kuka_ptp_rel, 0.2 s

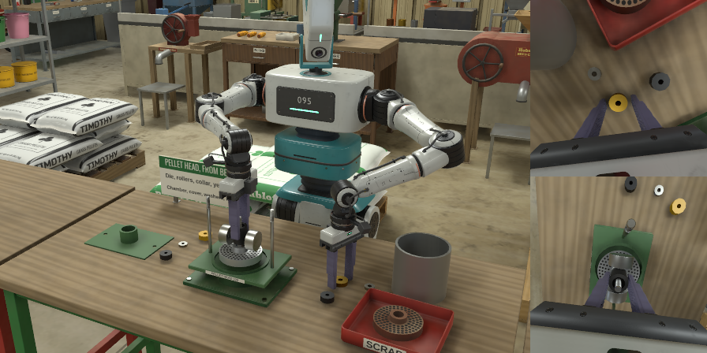R joints 92 -1 -93 51 93 -89 -41, 559 12 150, 0 0 -100, -100 -5 0, 40. L joints 81 52 -103 100 81 -71 -58, 449 267 14, 0 0 -100, 95 -32 0, 58. Torso joints 383. Base. Camera 1768 793 879, -80 -47 -37, -50 87 -1

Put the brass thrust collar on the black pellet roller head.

R: PTP_REL {A1 -0.75, A2 0.03, A3 -0.47, A4 0.04, A5 -0.30, A6 0.82, A7 0.01}
R: GRIP(29.7)
